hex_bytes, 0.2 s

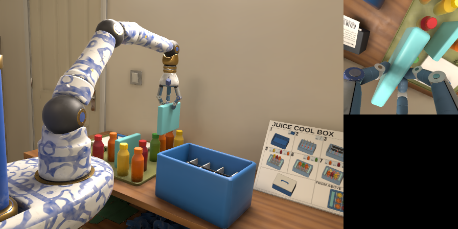R -5 206 1196, 1 100 1, -85 0 53, 19, tips 0 -28 146, 9 9 142, -9 9 142. Base. Camera 493, 1 20 98, 100 -6 0

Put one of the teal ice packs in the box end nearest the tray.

99268378B7FB81184FF938008008007F4801800800800800800800800
